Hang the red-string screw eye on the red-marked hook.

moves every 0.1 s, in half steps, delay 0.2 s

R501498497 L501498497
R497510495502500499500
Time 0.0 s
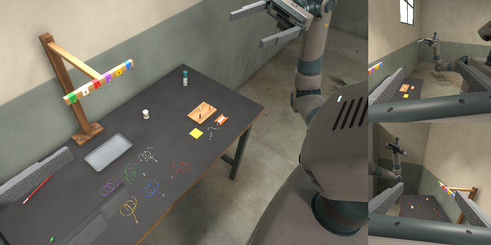C549 R542590409411507454454492588128e615667422 L468581296562507578577476441128e414660241

R490526492507502496492
R479560485512502490500
R465594479520504483493
R455626474525506479500 L502500496
R449644473530506476493
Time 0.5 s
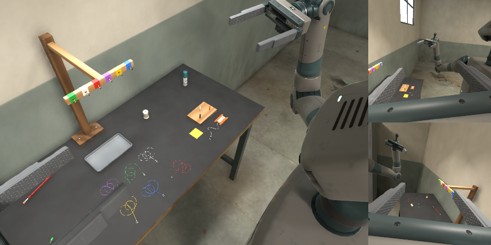C549 R540594409411510455454490588120e616668421 L468581296562507578577476441128e414659241

R449652480530506473500e500554462
R449654490532506472493
R448654507534506471500
R447654522534506471493
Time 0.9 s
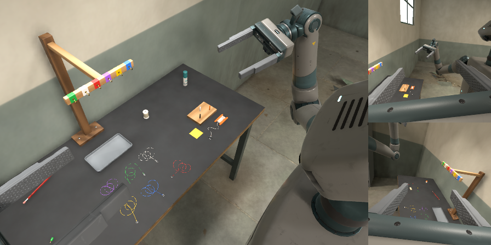C549 R532616405412528461455482588107e616677415 L468581296562507578577476441128e414660241

R446650535534504471500
R445648540532504472493
R443648541532504472500e486528478
R443648537530506473493e482532476
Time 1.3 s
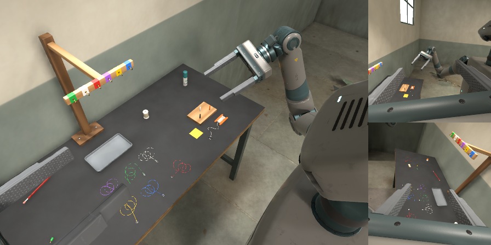C549 R523642408417548470454473585093e616683410 L468581296562507578577476441128e414660241

R443648529532506475500e478534474
R442646521532504475492e476534473
R443646511532504475500e474536471
R445646500530504476492e470538467
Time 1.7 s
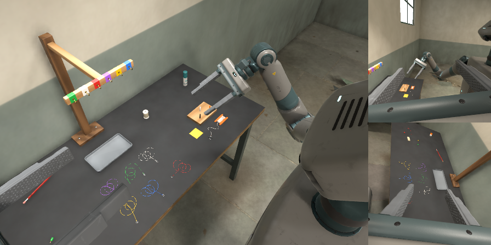C549 R514664413424562480451467581079e614689406 L468581296562507578577476441128e414660241

R446646487530502476500e469542463
R448642474530502476492e466544458
R452640459530502476500e464544452
R460636445530502476490e463546445
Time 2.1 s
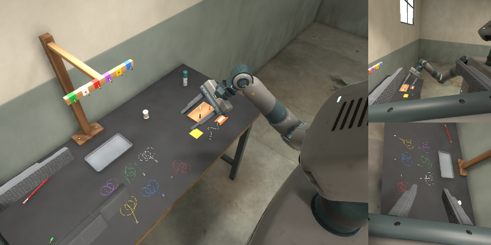C549 R503692415435576495447460575063e610695400 L468581296562507578577476441128e414660241

R467630431528500477500e464548440
R476624418528500477489e465548434
R486614404526498478500e469548430
R494600394525496479496e472542435
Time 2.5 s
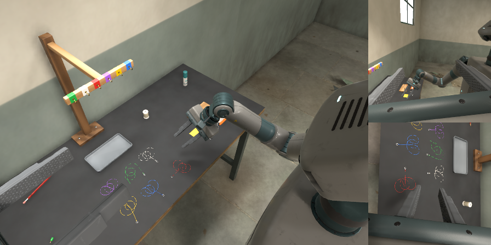C549 R496715407446584508441456568045e604702392 L468581296562507578577476441128e414660241

R499578401520496483500e481512481
R501554421516496488500e488474544
R503532453e490456570
R507516477e495466555
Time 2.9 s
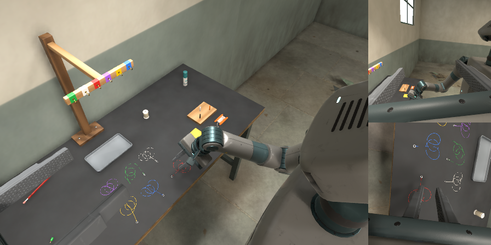C549 R494733390456588520435454560030e600709381 L468581296562507578577476441128e414660241

R505506492499500498500e497484528
hold
hold
R502498499
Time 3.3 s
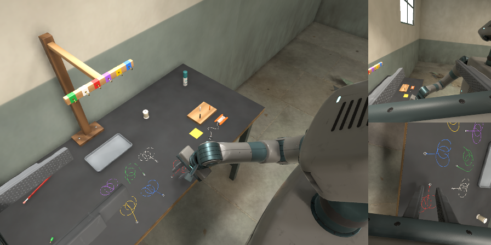C549 R494737385459588523433453557030e600704390 L467581296562507578577476441128e414660241

hold
hold
R504498500
R504496500
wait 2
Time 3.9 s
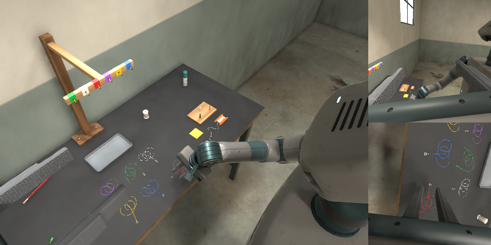C549 R494737384459588523433454558030e599704391 L467581296562507578577476441128e414660241

hold
R498508504495502492500
R494518509488504481496e451486524
R486526516481506470500e424468549
R486532519476506463494e409450565
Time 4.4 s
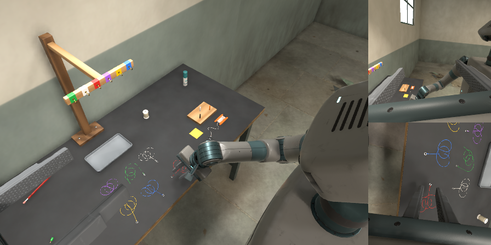C549 R494737384460589522432455558030e599704391 L468581296562507578577476441128e414660241

R484532520474508460500e402438570
R486532519475508457500e403434564
R487526518475508461500e410438553
R489522516480506468500e423448540
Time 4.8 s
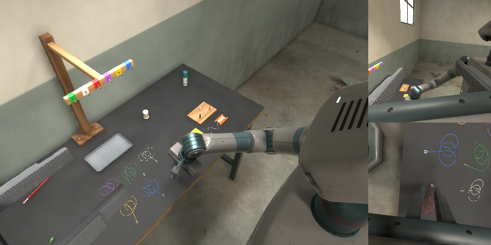C549 R491743387478597513428475565024e586697400 L467581296562507578577476441128e414660241

R494512509487504480500e449466523
R498504504494502490500
hold
hold
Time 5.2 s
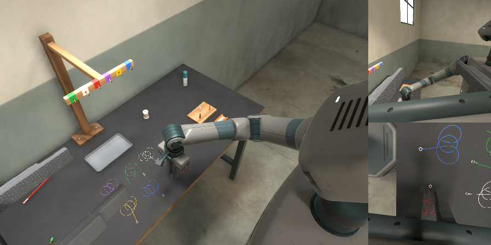C549 R489747390498600501428498569024e573688407 L467581296562507578577476441128e414660241

hold
L503498501
R501504502500500500492
R502512499498500501500
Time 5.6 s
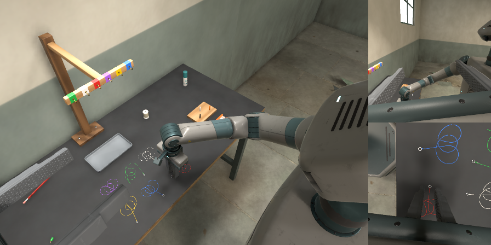C549 R489747390500600500428500569024e572688407 L468581296562507578577476441128e414659241

R502518499
R503518498
R503512501
R502508499
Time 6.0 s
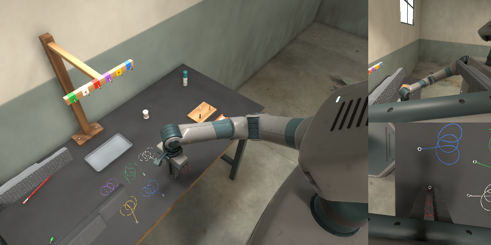C549 R489749390500600500428500569016e572688407 L467581296562507578577476441128e414659241

hold
R502504499500500500492
hold
hold
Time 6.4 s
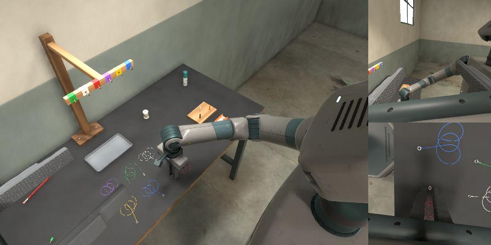C549 R489750390500600500428500569016e573689407 L468581296562507578577476441128e414659241

hold
R502502499
R502498499
R502490499
R502478499
R503466501
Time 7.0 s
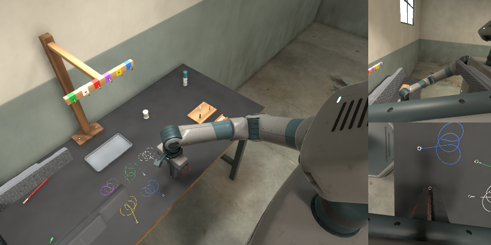C549 R489750390500600500428500569008e572689407 L467581296562507578577476441128e414660241

R503472501
hold
R502494499
hold
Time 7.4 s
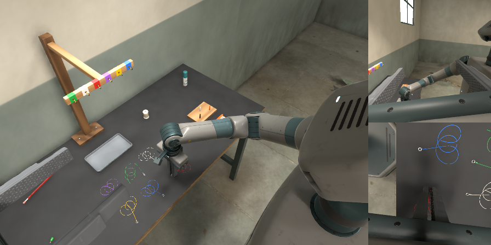C549 R489746390500600500428500569008e572687408 L467581296562507578577476441128e414659241

hold
hold
R508484505503504505500
R514464510506510513500
R523432521513520525500
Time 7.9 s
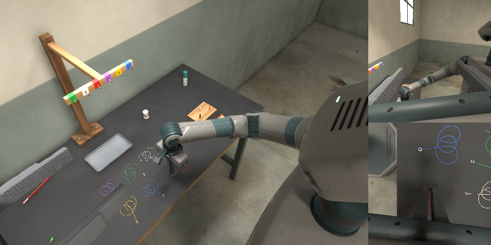C549 R489746390500600500428500569008e572687408 L467581296562507578577476441128e414659241

R531404530518528536500
R537380536523534543500e591486523
R541368538523538547500e591480523
R536362534519540545500e571462533
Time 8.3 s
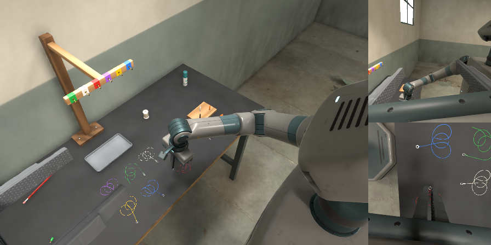C549 R492737393489599506435488575008e580686411 L467581296562507578577476441128e414659241

R524356527514540541500e542450540
R503350512504540533500e491424556
R483348496495538525500e448398567
R469344484486538519500e418368576
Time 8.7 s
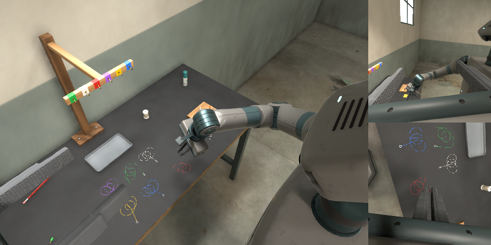C549 R497715398467592523459465584008e593680416 L468581296562507578577476441128e414660241

R462344477481538515500e404346573
R458342472478538514500e404330566
R460342471477538512500e410316553
R460340471476538511500e420316539
